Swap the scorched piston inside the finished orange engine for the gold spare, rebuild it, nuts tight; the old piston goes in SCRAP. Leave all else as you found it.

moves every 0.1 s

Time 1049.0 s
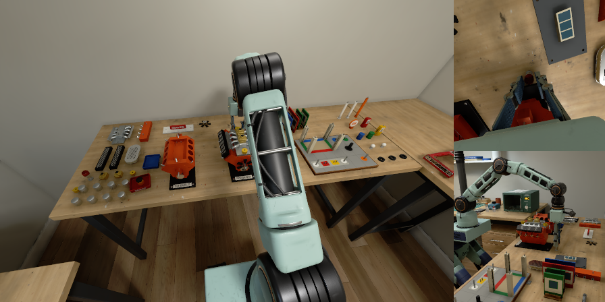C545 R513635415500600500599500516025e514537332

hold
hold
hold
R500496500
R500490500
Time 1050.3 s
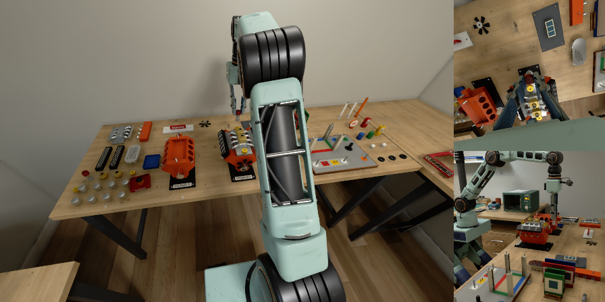C545 R511597408500600500599500516022e516525321

R495498479
R497510484
R498511492
R499506498
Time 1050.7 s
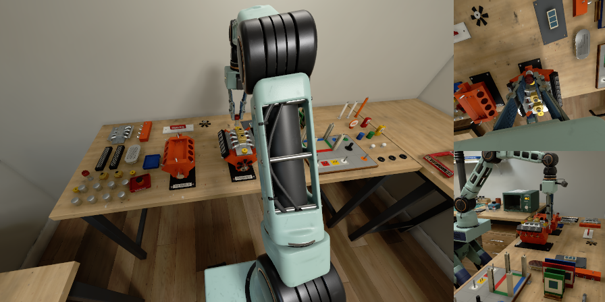C545 R510600402500600500599500516022e516520315

R500502500
hold
hold
R500501500
R500504500
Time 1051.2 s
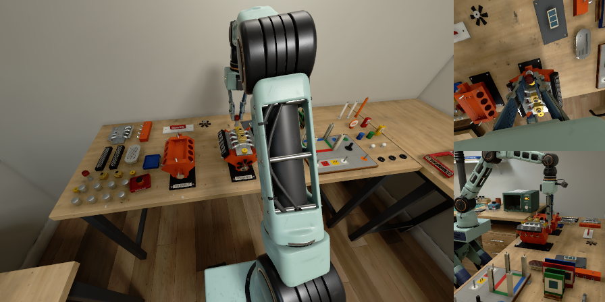C545 R510600402500600500599500516022e516520315

R500506500
R500506500
R500505500
R500505499
